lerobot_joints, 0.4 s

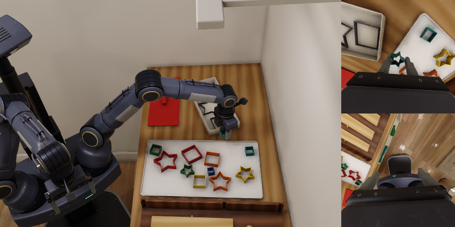R joints 92 -49 94 77 29 98 8, 377 7 311, 0 0 -100, 0 -100 0, 110. L joints 36 30 -37 72 11 65 13, 293 663 80, 0 0 -100, 99 -12 0, 39. Torso joints 502. Base. Camera 1091 2 1358, -60 31 -74, 53 84 -8
{"right_j1.pos": 92.2, "right_j2.pos": -49.1, "right_j3.pos": 94.3, "right_j4.pos": 77.2, "right_j5.pos": 29.2, "right_j6.pos": 98.4, "right_j7.pos": 8.0, "right_grip.pos": 100, "left_j1.pos": 36.3, "left_j2.pos": 29.6, "left_j3.pos": -37.5, "left_j4.pos": 71.8, "left_j5.pos": 10.8, "left_j6.pos": 65.3, "left_j7.pos": 13.0, "left_grip.pos": 35, "t1.pos": 502.4, "forward.pos": 0.0, "left.pos": 0.0, "turn_left.pos": 0.0}

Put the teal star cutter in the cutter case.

{"right_j1.pos": 92.2, "right_j2.pos": -49.1, "right_j3.pos": 94.3, "right_j4.pos": 77.2, "right_j5.pos": 29.2, "right_j6.pos": 98.4, "right_j7.pos": 8.0, "right_grip.pos": 100, "left_j1.pos": 48.7, "left_j2.pos": 28.0, "left_j3.pos": -37.6, "left_j4.pos": 71.6, "left_j5.pos": 14.5, "left_j6.pos": 65.7, "left_j7.pos": 3.2, "left_grip.pos": 30, "t1.pos": 502.4, "forward.pos": 0.0, "left.pos": 0.1, "turn_left.pos": 0.0}
